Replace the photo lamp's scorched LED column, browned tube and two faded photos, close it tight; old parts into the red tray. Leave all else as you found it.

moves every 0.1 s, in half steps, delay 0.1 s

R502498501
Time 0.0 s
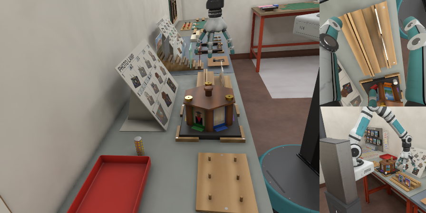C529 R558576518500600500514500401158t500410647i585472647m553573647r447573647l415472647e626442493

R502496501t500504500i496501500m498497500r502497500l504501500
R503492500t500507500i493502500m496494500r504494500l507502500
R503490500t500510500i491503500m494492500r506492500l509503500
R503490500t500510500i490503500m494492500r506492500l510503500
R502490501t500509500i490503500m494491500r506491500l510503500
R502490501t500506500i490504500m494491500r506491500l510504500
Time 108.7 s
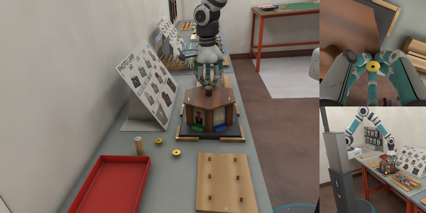C529 R537589454500600500565500576020t500482647i518495646m511515647r489514646l482495646e583449407

R501498498500396500500
R501498498500394500500
R501498498500394500500
R501498498500394500500
R501498498500394500500
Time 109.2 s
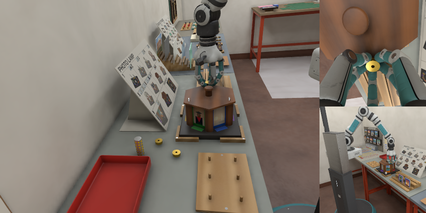C529 R537589454500600500473500596020t500482647i518495646m511515647r489514646l482495646e583449407

R501498498500394500500
R501498498500394500500
R501498498500394500500
R501498498500396500500
R501498498500396500500
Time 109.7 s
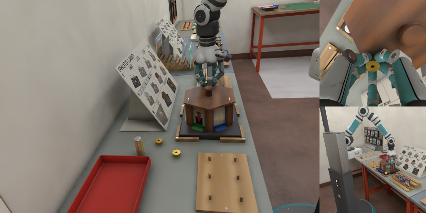C529 R537589454500600500404500529020t500482647i518495646m511515647r489514646l482495646e583449407

R501498498500394500500
R501498498500394500500
R501498498500394500500
R501498498500394500500i482502490m489485489r513487490
R501496498499394502500
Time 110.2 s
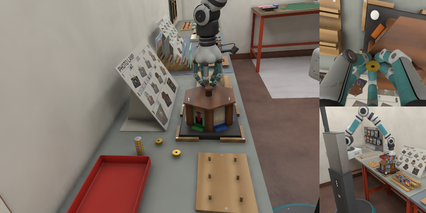C529 R537589454500600500423500436020t500482647i518495646m511514647r489514646l482495646e583449407

R501496498499394502500
R503494500500394500500
R503494500500394500500
R501496498500396500500
R501496498500408500500
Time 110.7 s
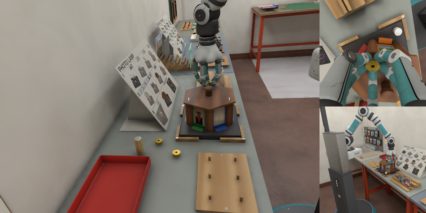C529 R537588454500600500512500401020t500482647i518494646m512514647r490514646l482495646e583449407

R501498498500448500500
R503498500500484500500
Rt500511493i486502492m490489492r509489492l515502492
Rt500510494i487501493m491491493r508491493l513501493
R501498498t500507497i491501496m494494496r505494496l509501496
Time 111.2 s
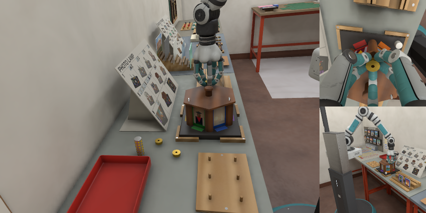C529 R537588454501600500552499415020t500482647i518494646m512514647r490514646l482495646e583449406

R501502498t500502499i498500499m499498499r501499499l502501499
R501504498t500500501i500501500m501500500r500501500l500501500
Ri501500500l499500500
Rt500499500m500500499
Rt500499499m500500499r500500499l499500499
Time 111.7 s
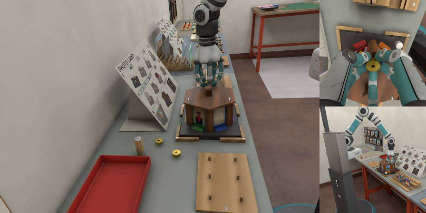C529 R537589454501600500552499415023t500481648i520494647m513516647r489516647l481495647e583449407

Rt500496499i503498500m502503500r498503500l497499500
R503498500500510500500t500494499i505498500m503505500r496505500l495498500
R503498500500548500500t500496499m502504500r497504500l496498500
R501498498502586501500t500498500i502499500m500502500l498499500
R501498498502602501500
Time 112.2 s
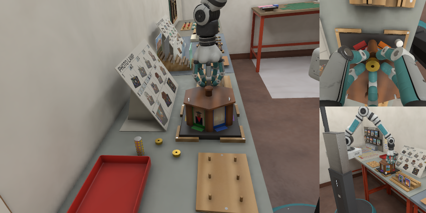C529 R537589454501600500538499408033t500475646i524492647m515519647r486519646l477493647e583449407

R501498498500604500500i499500500
R500498500500606500500
R500500500500606500500
R501500498500606500500
R503498500500606500500
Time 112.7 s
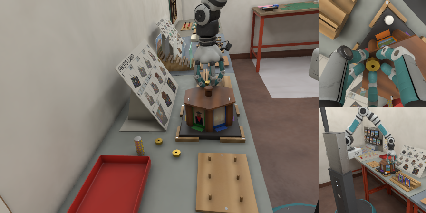C529 R537589454500600500445500417034t500475647i524492647m515520647r486520646l476493647e583449407

R503498500500604500500
R501498498500604500500
R501498498500606500500
R501498498500606500500
R503498500500606500500
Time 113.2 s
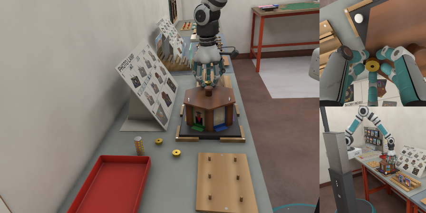C529 R537589454500600500400500501034t500475647i523492647m515520647r486520646l476493647e583449407

R503498500500606500500
R501500498500604500500
R501500498500604500500
R501498498500606500500
R501498498500606500500
